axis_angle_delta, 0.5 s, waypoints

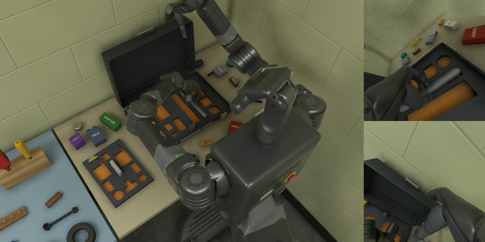R 600 -116 401, 0 0 -100, 100 0 0, 96, tips 15 -12 123, 21 106 124, 4 106 125, -13 107 122, -28 104 102. L 491 -125 40, 1 0 -100, -1 100 0, 18, tips 16 -29 125, 24 -62 126, 7 -62 126, -10 -43 56, -22 -42 51. Base. Camera -266 476 1268, 46 -33 -82, -58 -81 0

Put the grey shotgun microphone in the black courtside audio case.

right position: 0.0 0.0 0.0
left position: 0.0 0.1 1.6; gripper: 2.6; thumb: -0.1 0.3 0.0; index: 0.0 -0.4 0.0; middle: 0.0 -0.4 0.0; ring: 0.0 0.2 0.6; little: 0.0 0.2 0.5
base: 0.0 0.0 0.0
